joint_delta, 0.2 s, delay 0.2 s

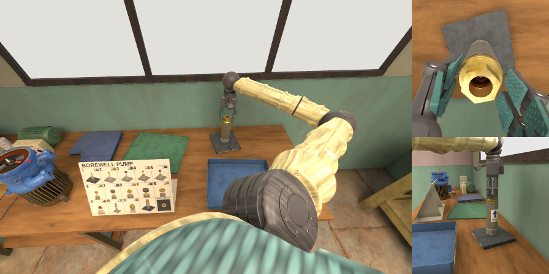R joints 123 110 60 107 79 94 -110, 430 -786 232, 0 0 -100, 95 31 0, 56. Torso joints 728. Base. Head -55 45. Camera 96 -92 849, 40 -56 -72, -82 -57 -1

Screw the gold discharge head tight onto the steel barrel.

R502501499502499502556476 B500500500 E500500
